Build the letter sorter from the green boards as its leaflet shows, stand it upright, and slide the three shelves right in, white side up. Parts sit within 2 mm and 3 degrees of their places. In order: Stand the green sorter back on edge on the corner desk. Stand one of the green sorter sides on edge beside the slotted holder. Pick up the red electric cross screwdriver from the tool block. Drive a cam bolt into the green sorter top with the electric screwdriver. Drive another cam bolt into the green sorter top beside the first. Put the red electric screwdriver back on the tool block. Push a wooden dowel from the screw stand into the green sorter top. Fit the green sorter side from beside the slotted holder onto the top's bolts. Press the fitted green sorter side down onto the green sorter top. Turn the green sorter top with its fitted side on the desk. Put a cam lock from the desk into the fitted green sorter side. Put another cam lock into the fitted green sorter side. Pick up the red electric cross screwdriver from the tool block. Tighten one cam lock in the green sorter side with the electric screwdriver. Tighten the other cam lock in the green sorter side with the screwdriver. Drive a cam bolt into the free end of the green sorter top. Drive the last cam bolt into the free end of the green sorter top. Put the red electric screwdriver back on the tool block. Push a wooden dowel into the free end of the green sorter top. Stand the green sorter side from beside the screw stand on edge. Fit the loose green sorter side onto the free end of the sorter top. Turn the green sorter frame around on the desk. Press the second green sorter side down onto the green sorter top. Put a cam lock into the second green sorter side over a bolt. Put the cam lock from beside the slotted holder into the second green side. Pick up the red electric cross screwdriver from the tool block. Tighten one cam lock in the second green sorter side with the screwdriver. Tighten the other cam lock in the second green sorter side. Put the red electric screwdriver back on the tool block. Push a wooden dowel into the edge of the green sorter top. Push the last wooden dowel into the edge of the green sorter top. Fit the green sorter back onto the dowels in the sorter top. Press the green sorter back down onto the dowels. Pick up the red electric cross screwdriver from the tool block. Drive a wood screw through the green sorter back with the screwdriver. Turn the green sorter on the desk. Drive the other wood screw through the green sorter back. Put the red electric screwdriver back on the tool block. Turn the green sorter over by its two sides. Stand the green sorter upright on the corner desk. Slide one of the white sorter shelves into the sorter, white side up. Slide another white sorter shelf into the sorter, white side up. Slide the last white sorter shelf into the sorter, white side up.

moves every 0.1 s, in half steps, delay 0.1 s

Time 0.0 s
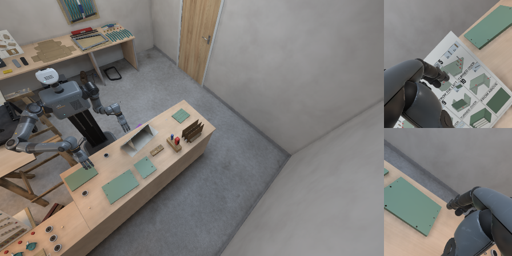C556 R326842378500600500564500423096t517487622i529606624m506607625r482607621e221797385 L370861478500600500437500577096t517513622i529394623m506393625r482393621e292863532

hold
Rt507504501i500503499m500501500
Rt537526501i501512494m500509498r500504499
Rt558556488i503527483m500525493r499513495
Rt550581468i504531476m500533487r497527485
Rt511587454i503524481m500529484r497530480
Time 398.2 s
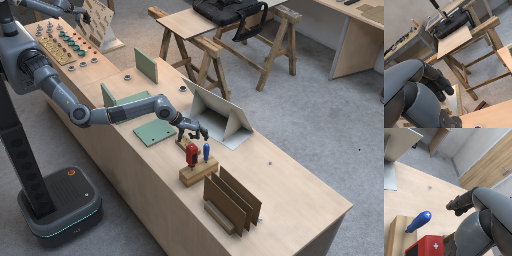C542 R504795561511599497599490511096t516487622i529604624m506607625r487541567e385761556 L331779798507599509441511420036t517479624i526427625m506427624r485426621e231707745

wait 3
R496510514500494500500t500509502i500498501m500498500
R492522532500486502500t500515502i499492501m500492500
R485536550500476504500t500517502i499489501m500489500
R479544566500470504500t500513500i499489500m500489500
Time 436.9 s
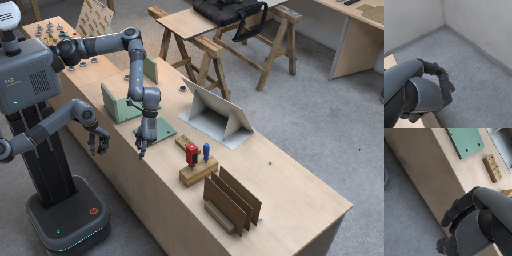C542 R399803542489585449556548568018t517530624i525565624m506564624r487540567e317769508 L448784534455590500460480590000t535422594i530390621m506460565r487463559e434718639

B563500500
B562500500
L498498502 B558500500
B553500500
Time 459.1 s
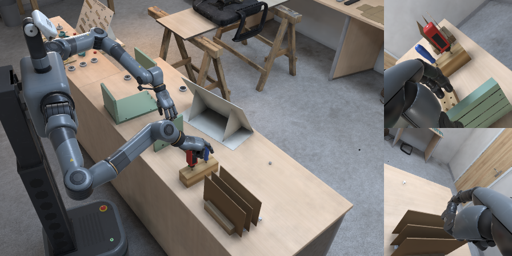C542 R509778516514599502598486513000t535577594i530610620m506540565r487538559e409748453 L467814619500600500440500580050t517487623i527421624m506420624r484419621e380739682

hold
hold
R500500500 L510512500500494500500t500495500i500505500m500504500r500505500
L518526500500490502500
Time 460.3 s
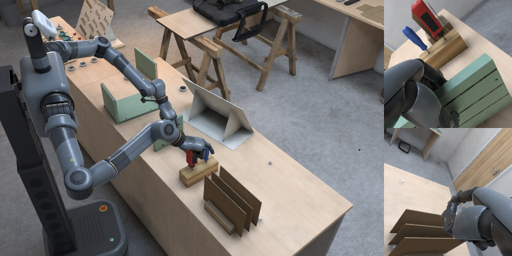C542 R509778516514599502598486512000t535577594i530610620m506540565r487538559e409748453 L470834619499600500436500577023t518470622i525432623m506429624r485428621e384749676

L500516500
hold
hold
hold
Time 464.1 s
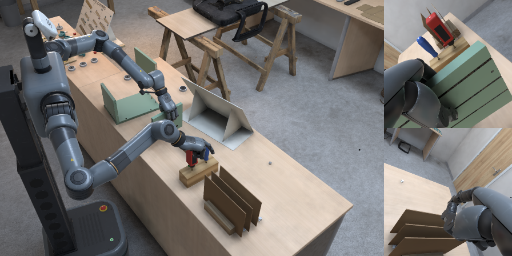C542 R509778516514599502598486513000t535577594i530610620m506540565r487538559e409748453 L470817619500600500433500574009t516466623i525441625m506440624r486440620e382741680

L500382498500472500500e482448520
L498384498500470500500e484450516
L500384500500472500500e486452512
L502384502500472500500e490450506
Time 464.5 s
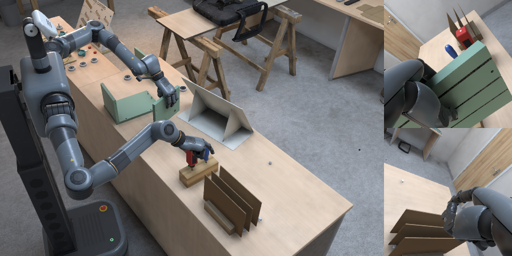C542 R509778516514599502598486512000t535577594i530610620m506540565r487538559e409748453 L470788619500600500417500556009t516466623i525441625m506440624r486440620e377728685

L504384506500470502500t509456473i498530484m500516492e496452502
L512386514500466500500e496452500
L528400532500464500500e504456494
L543416552500462500500e508466492
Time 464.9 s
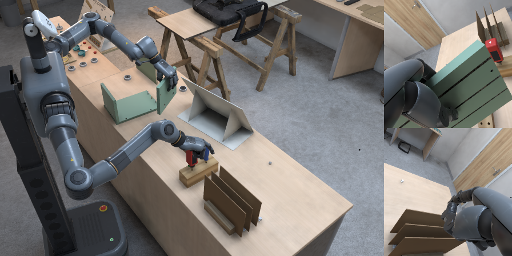C542 R509779516514599502598486512000t535577594i530610620m506540565r487538559e409748453 L473765623500600500406500533009t517466623i525441625m506441624r486441620e377718685

L559444573500464500500e516478488
L567472583500466500500e518492488
L573488587500468500500e528498482
L573496587500472500500e530502480
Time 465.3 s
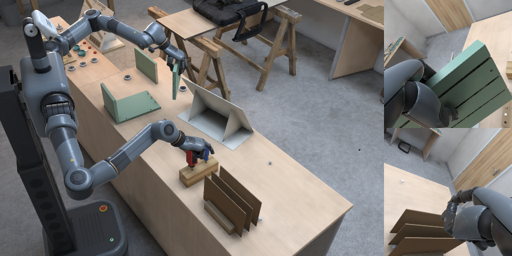C542 R509778516514599502598486512000t535577594i530610620m506540565r487538559e409748453 L485756638500600500400500510009t517466623i525441625m506441624r486441620e379715683

L565498581500474498500e530506480
L557498571502476498500e530504478
L541500552502484498500
L526500534502490498500
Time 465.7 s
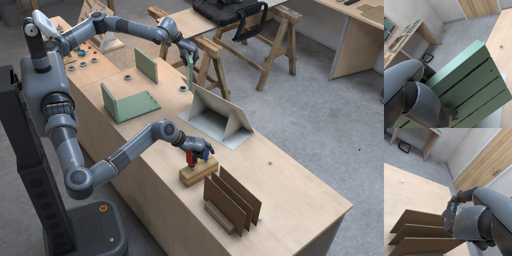C542 R509778516514599502598486512000t535577594i530610620m506540565r487538559e409748453 L500756656500600499401500490009t517466623i525441625m506441624r486441620e388716678

L512498516
hold
hold
L498498500
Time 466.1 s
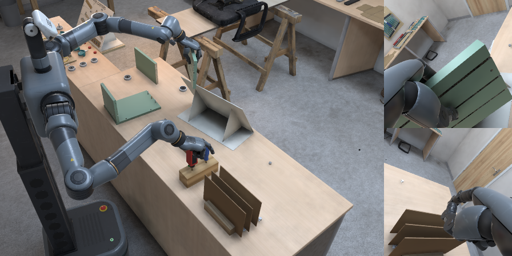C542 R509778516514599502598486512000t535577594i530610620m506540565r487538559e409748453 L501756658500600500401500488009t517466623i525441625m506441624r486441620e389716677

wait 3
L498496500
hold
L498496500
hold
hold
B500500504
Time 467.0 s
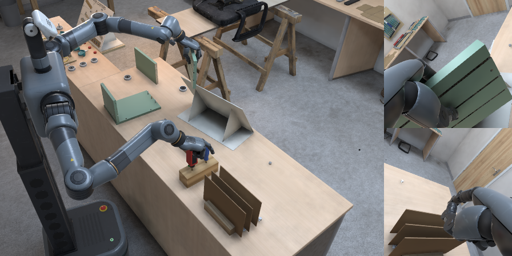C542 R509778516514599502598486512000t535577594i530610620m506540565r487538559e409748453 L501757658500600500401500488009t517466623i525441625m506441624r486441620e389716677

Lt508456475 B500500516
B500500532
R498498504 L496498506500498500500 B500500548
R498498508 B500500559
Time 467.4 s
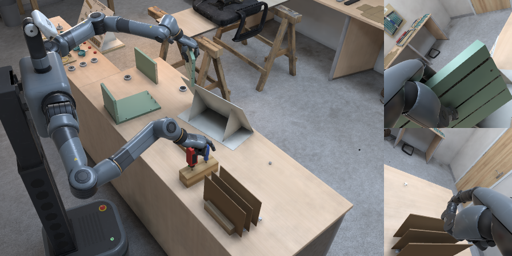C542 R511779523514599503598486517000t535577594i530610620m506540565r487538559e413748456 L497756664500600500401500483009t517466623i525441625m506441624r486441620e384716679

R498498508 L496498508 B500500567
B500500570
L496496498 B500500568
L498496496 B500500563
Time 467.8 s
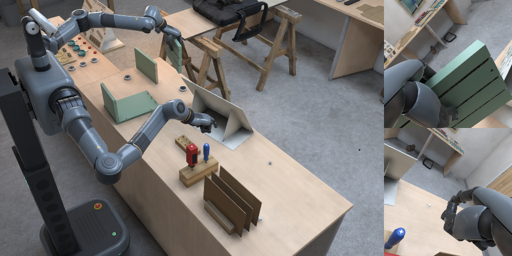C542 R515779558513599505592486535000t535577594i530610620m506540565r487538559e433748473 L474757694500600500407500464009t517466623i525441625m506441624r486441620e360716685

B500500554
B500500541
R500500496 L502496496 B500500526
L504496494 B500500510
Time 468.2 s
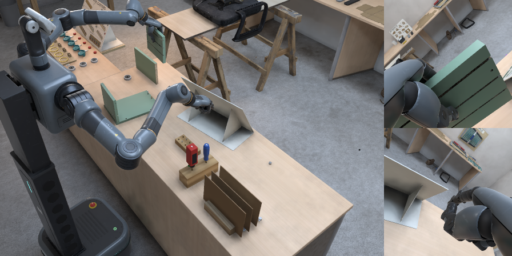C542 R513778587512599507585486550000t535577594i530610620m506540565r487538559e447748489 L449757714500600500414500449009t517466623i525441625m506441624r486441620e339716686

R502500492 L504496492
hold
hold
hold
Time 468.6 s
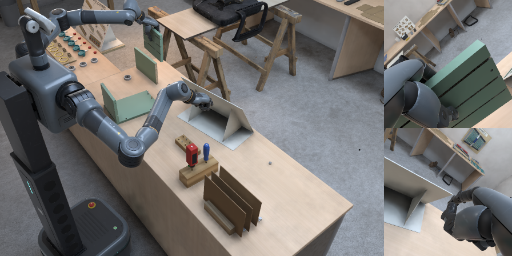C542 R513779589512599507584486552000t535577594i530610620m506540565r487538559e448748491 L447757715500600500415500447009t517466623i525441625m506441624r486441620e337716686

L498498502
hold
L500496498
hold
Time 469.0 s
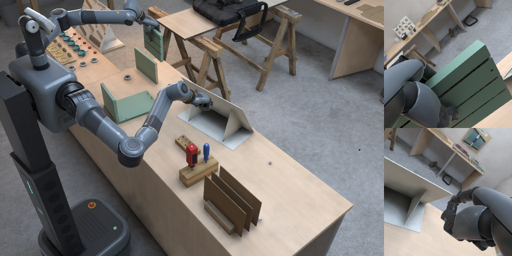C542 R513778589512599507584486552000t535577594i530610620m506540565r487538559e448748490 L448757716500600500415500447009t517466623i525441625m506441624r486441620e337716686

hold
L498514500
L498536500
L496562500
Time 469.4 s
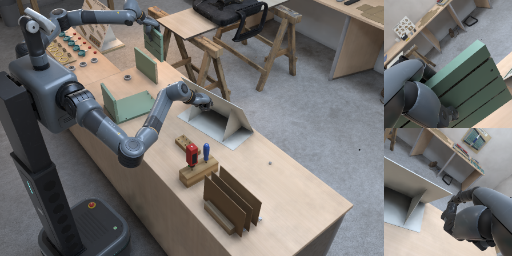C542 R513778589512599507584486552000t535577594i530610620m506540565r487538559e448748490 L448759715500600500415500447009t517466623i525441625m506441624r486441620e337718686

L496578502
L496594502
L496600500e502540502
L496606500e502542498
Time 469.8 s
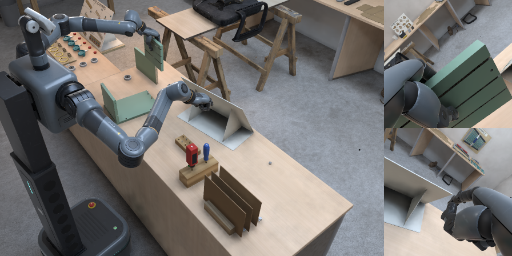C542 R513778589512599507584486552000t535577594i530610620m506540565r487538559e448748491 L447778716500600500415500447009t517466623i525441625m506441624r486441620e336727686

L496602500e504546496
L496604500e504550492
L496604500e510550490
L496594502e508546488
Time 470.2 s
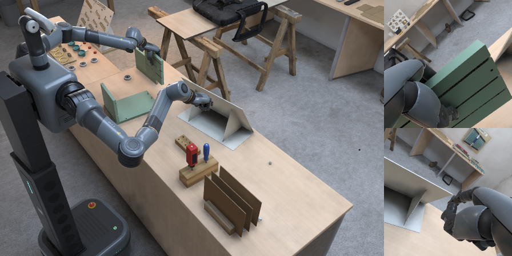C542 R513778589512599507584486552000t535577594i530610620m506540565r487538559e448748491 L446802716500600500415500447009t517466623i525441625m506441624r486441620e338738685

L496578502500498500500e510540488
L496556500e506530490
L498534498e506518494
L498516500e502510496
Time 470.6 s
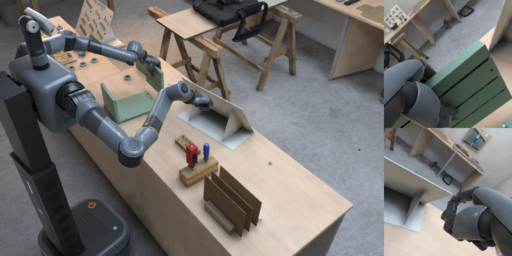C542 R513779589512599507584486552000t535577594i530610620m506540565r487538559e448748491 L446817717500600500415500447009t517466623i525441625m506441624r486441620e340744683

Le498504498
hold
hold
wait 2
L502494498
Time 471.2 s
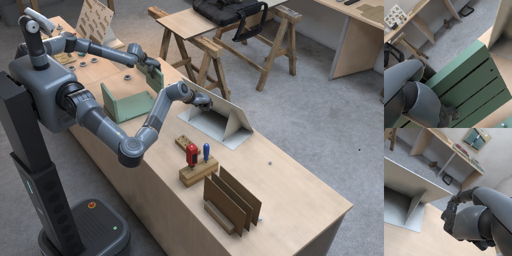C542 R513779589512599507584486552000t535577594i530610620m506540565r487538559e448748491 L446819716500600500415500447009t517466623i525441625m506441624r486441620e340745682

hold
hold
hold
L488508492500504498500
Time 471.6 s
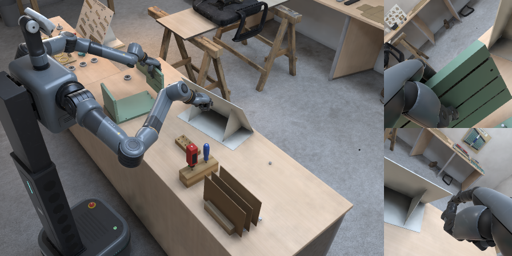C542 R513779589512599507584486552000t535577594i530610620m506540565r487538559e448748491 L446819716500600500415500447009t517466623i525441625m506441624r486441620e341745682

L478518486500506498500t508457475i497531483m500516491r500505498
L472524484502506498500
L474524486502506496500
L482522490500506498500
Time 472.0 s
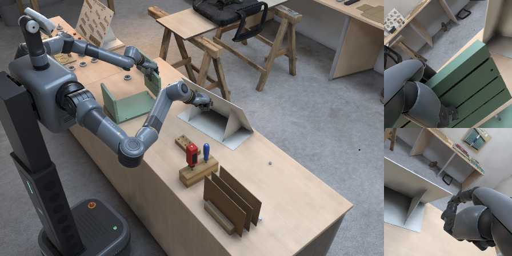C542 R513778589512599507584486552000t535577594i530610620m506540565r487538559e448748491 L441824713502600501413502451009t517466623i525441625m506441624r486441620e334748683

L492516494
L498508498
hold
hold
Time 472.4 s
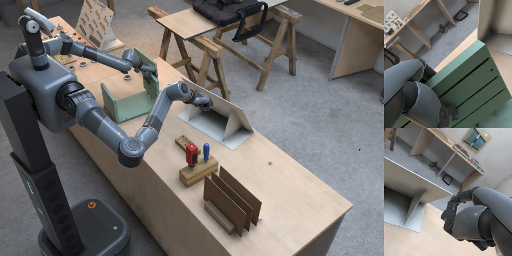C542 R513779589512599507584486552000t535577594i530610620m506540565r487538559e448748491 L440827713502600501412502452009t517466623i525441625m506441624r486441620e334749683

hold
L498500500
L500504500
L500508498
L500508498
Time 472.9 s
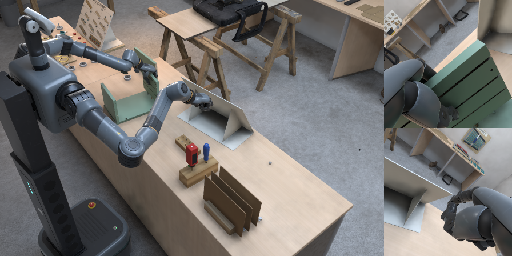C542 R513778589512599507584486552000t535577594i530610620m506540565r487538559e448748491 L440828713502600501412502452009t517466623i525441625m506441624r486441620e334750683

L500508500
L500508500
L498508498
L498508500e502500500
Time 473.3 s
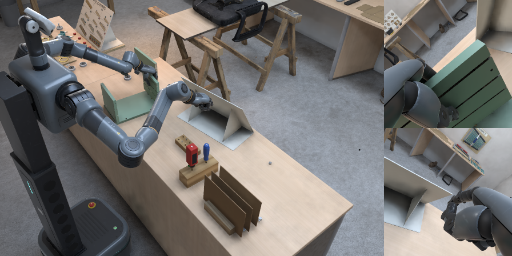C542 R513778589512599507584486552000t535577594i530610620m506540565r487538559e448748491 L440830713502600501412502452009t517466623i525441625m506441624r486441620e335751682

L500510500e504500498
L500512500e504504496
L498514500e502508496
L498518500e502510496
